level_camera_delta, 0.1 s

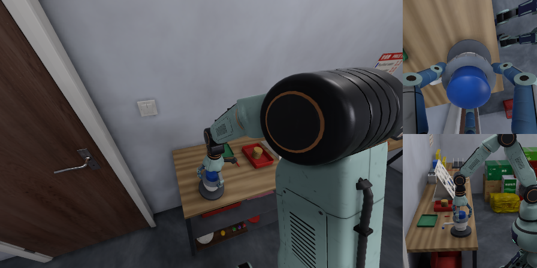R 53 565 384, 0 100 -1, -51 -1 -86, 90, tips 0 -55 146, 45 25 146, -45 27 146. Base. Camera 677, 0 62 79, 100 0 0

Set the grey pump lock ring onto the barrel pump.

R499503500500544499485t500535493i456475483m543475484 B500500500
